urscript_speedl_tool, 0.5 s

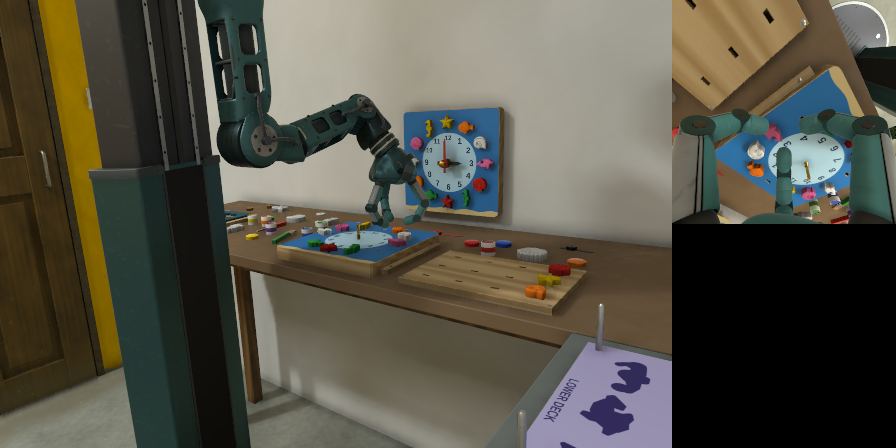R 109 238 1002, -1 100 1, -95 -1 31, 38, tips 0 -28 136, 24 14 137, -23 14 136. Base. Camera 325, -1 22 97, 100 6 0

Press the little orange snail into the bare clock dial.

speedl(in_tool([0.124, -0.196, -0.001, 0.01, 0.00, 0.06]), a=5)
rq_move(190)
set_thumb([0.000, 0.000, 0.000])
set_index([0.000, 0.000, 0.000])
set_middle([0.000, 0.000, 0.000])
set_base([0.000, 0.000, 0.000])
